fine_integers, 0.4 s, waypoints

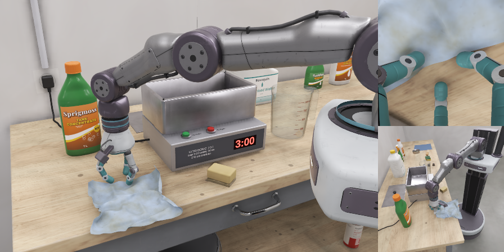R 562 -54 15, -2 0 -100, 93 -37 -2, 38, tips 0 -26 122, 21 12 122, -23 13 122. Camera 165 571 461, 31 -86 -40, -94 -34 -1
56175,-5450,1468,-25890,-17600,224,3783,0,-2573,12207,2132,1231,12201,-2296,1325,12217

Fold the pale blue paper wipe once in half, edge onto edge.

56087,-5409,3660,-27887,-14530,-101,4369,0,-2873,12307,2532,1431,12301,-2496,1425,12317
